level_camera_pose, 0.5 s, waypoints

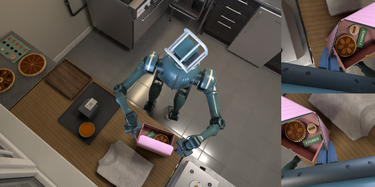R 5 1298 228, 13 94 -33, -94 1 -33, 2. L 294 1303 117, -32 93 -16, -48 -2 88, 2. Base. Camera 1492, 3 92 38, 100 -4 0
R501825307513594467406501467002 L574826279468593484452498588002 B500500500

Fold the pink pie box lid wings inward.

R506825307498594465400500505000 L570826283477594474423498564000
